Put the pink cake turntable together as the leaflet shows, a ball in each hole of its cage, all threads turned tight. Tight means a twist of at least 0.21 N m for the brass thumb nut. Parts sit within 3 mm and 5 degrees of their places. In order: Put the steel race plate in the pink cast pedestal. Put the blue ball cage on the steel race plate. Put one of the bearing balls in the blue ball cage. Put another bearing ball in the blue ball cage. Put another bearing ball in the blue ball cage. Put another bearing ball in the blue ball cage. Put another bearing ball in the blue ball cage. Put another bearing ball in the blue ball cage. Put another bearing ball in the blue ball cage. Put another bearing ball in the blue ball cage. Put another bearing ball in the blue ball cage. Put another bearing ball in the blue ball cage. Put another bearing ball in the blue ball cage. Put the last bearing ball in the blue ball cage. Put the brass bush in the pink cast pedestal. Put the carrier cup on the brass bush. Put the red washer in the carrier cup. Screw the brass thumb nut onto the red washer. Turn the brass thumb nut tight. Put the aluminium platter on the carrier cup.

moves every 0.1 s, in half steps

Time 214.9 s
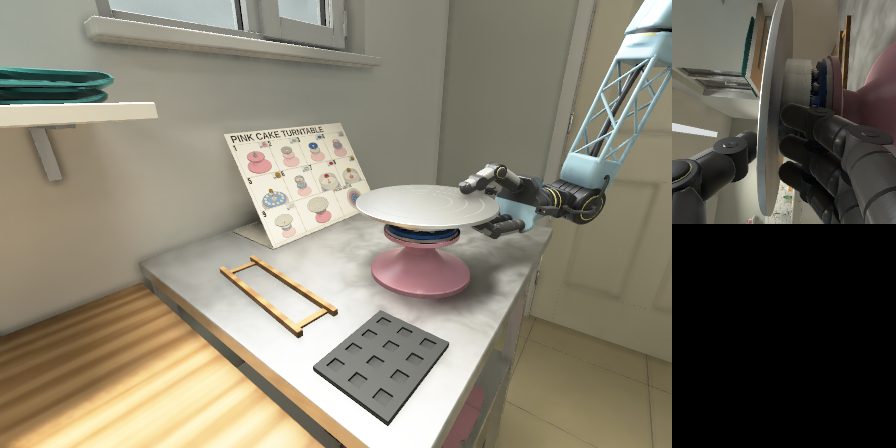C521 R560547389405490471490599498014t500468675i530506677m500506676r470506677e650442394

hold
R508498503t500507500i500508500m500509501r500508501
R518498509t500506500i500518501m500518502r500518501
R529498514500500497500t500501501i500519501m500520502r500520502
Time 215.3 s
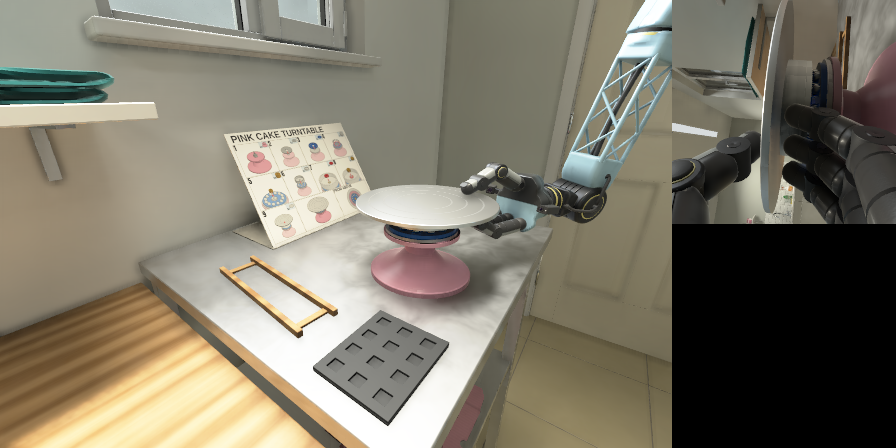C521 R562547390405490471490599498017t500472675i530513677m500513677r470513677e651441394

R538498519501500496500t500495500i500518501m500518501r500518501
R552496524501500496500t500490500i500515500m500514500r500514500
R561492528502500494500t500489500i500513500m500513500r500512500
R569480531504500488500t500488500i500512500m500512500r500512500
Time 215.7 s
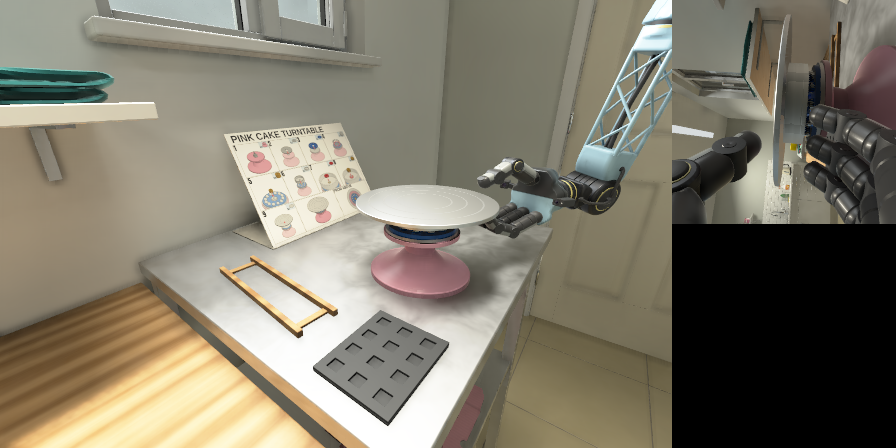C521 R573546395405494471494600498045t500465676i530533678m500533678r470533678e656438392

R572464531506500482500t500488500i500512500m500512500r500512500
R562450524508500473500t500487500i500512500m500512500r500512500e523402455
R547442517510500470500t500487500i500512500m500512500r500512500e533394442
R539446512509498472500t500487500i500512500m500511500r500511500e530404443
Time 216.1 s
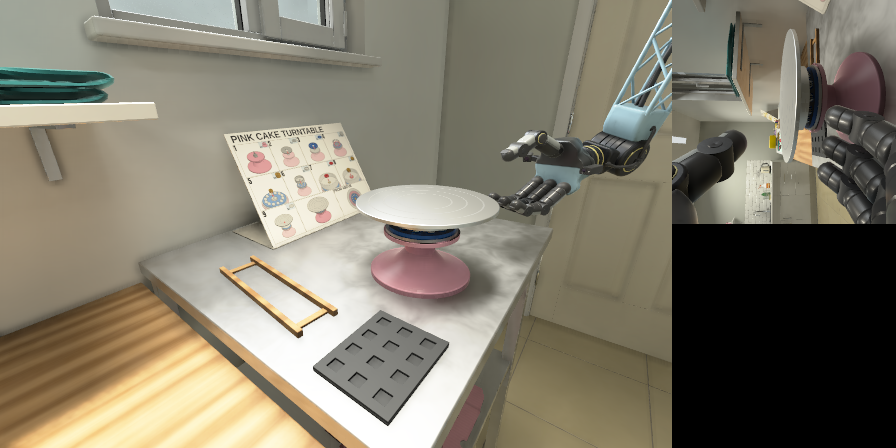C521 R585538401405510471509600503069t500453676i530545678m500546678r470546678e661418383

R530458507508498476500m500508500r500508500e507422453
R520470507505500484500
R512480504503500490500
R506488502
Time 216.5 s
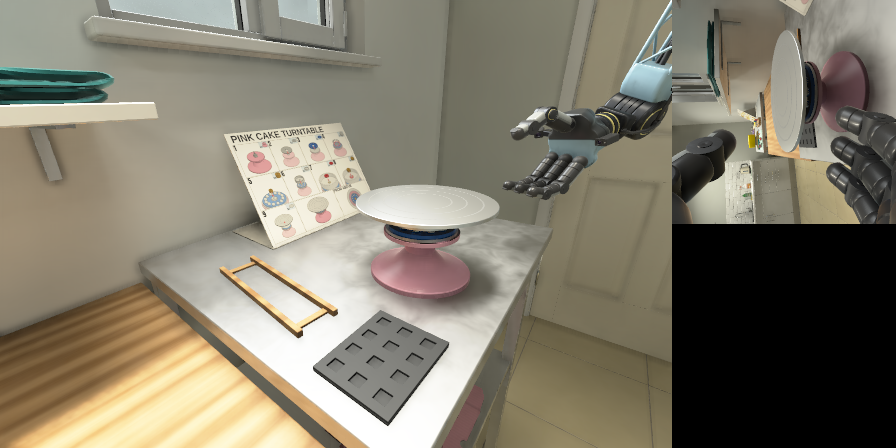C521 R591530402408527472526596508089t500443676i530555678m500555678r470555678e662405375

R502496501501500498500
hold
hold
hold
